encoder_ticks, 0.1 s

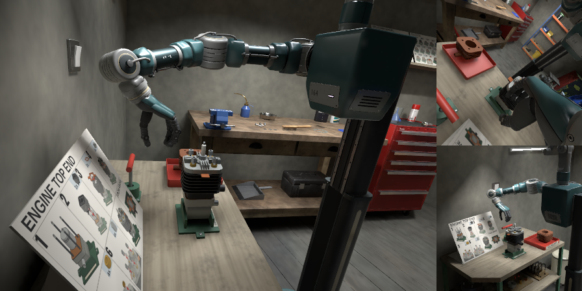R joints 89 6 -107 47 -66 111 22, 560 -41 1043, -1 0 -100, -94 -33 1, 40, tips 15 19 124, 21 73 126, 4 74 125, -12 74 122, -28 77 109. Torso joints 821. Base. Camera 574 645 1265, -26 -92 -30, -97 23 12
3058,2111,833,2583,1302,3316,2301,40,15,19,124,21,73,126,4,74,125,-12,74,122,-28,77,109,821,0,0,2048

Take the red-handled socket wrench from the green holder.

3072,2103,781,2637,1181,3305,2064,38,15,20,124,21,74,125,4,73,125,-12,74,122,-28,76,109,821,0,0,2048
